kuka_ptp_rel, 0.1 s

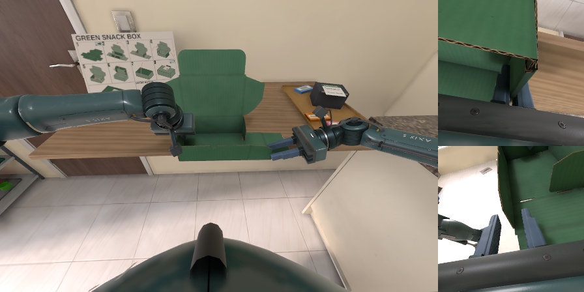R joints 81 70 -97 101 -21 55 -93, 431 -182 936, 2 94 -34, 100 -2 -1, 32. L joints 94 35 -93 111 -117 80 -103, 516 101 936, 52 -1 -86, 3 100 0, 6. Torso joints 329. Base. Camera 111 -4 1262, 73 -3 -68, -5 -100 0

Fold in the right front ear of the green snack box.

R: PTP_REL {A1 1.38, A2 -1.42, A3 -1.64, A4 -0.57, A5 0.80, A6 -0.48, A7 -0.47}
L: GRIP(0.0)
